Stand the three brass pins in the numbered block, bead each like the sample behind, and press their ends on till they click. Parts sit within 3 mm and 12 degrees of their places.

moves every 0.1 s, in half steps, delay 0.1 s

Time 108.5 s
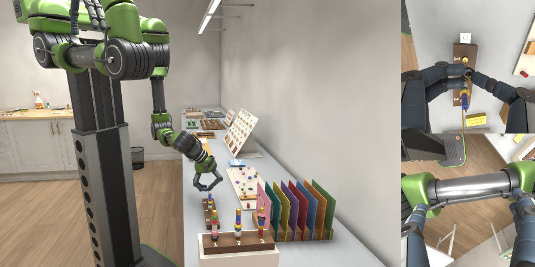C516 R415471433500600500579500438126t500425646i512574647m488574647e453496405 L507628465511599503599489506008t500513629i512488630m488488630e448579541

L499556501
L499540501
L499524501t500499500
L499510501m500501500
Lt500501500i500499500m500499500
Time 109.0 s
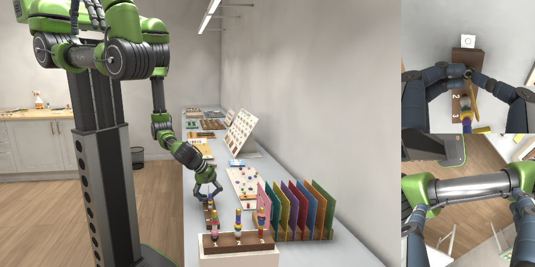C516 R415471433500600500579500438126t500425646i512574647m488574647e453496405 L507638465511599503599489506008t500513629i512488630m488488630e448579541

Lt500502500i500497500m500497500
Lt500504500i500496500m500495500
Lt500510500i500491500m500491500
Lm500492500
hold
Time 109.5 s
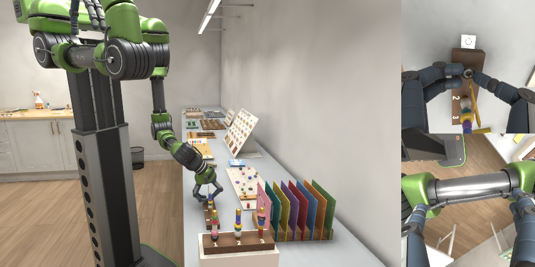C516 R415471433500600500579500438126t500425646i512574647m488574647e453496405 L507638465511599503599489506020t500519629i512483630m488482630e448579541

hold
hold
Li500499500
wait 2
L499474501
L499446501
L499410501
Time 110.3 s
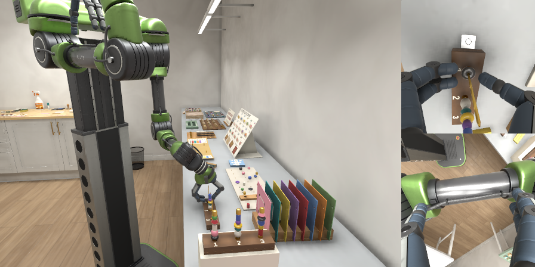C516 R415471433500600500579500438126t500425646i512574647m488574647e453496405 L507637465511599503599489506028t500523629i512478630m488478630e448579541

L499392507t500497500i500503500m500503500
L507400534500498500500t500493497i500505498m500505498
L517424564500496503500t500497500i500503500m500502500
L532460596500492503500t500492496i500506498m500506498
L544486615499490504500t500502501i500500501m500499501
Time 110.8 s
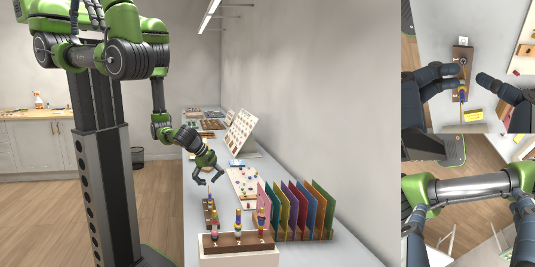C516 R415472433500600500579500438126t500425646i512574647m488574647e453496405 L508619469511599503599489507020t500519628i512481629m488482629e447580543

L557506622499486504500i500499501m500499501
L565514619499484504500
L575518611499484504500
L580520605500484503500t500500501
L587522601500484503500
